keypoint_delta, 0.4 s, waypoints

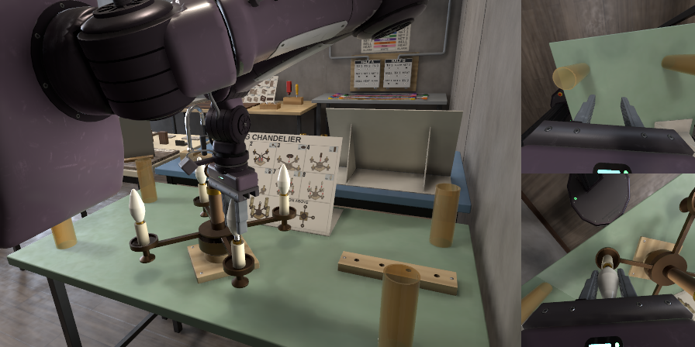R -68 331 641, -1 100 1, -60 -2 80, 33. L -542 290 1014, 0 100 0, 60 0 80, 46. Base. Camera 1308, -2 33 94, 100 5 0

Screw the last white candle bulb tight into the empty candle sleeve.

R500509500495500507505501493 L500500500 B500500500
